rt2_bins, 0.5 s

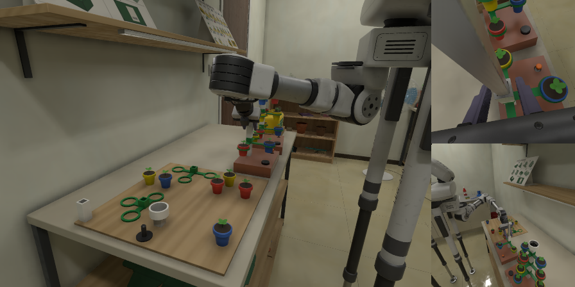R 595 -278 180, 0 -70 -72, -100 -1 1, 40. Base. Camera 329 758 434, 37 -88 -30, -92 -39 1

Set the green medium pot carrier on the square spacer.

0 148 174 142 133 129 130 163 128 128 128
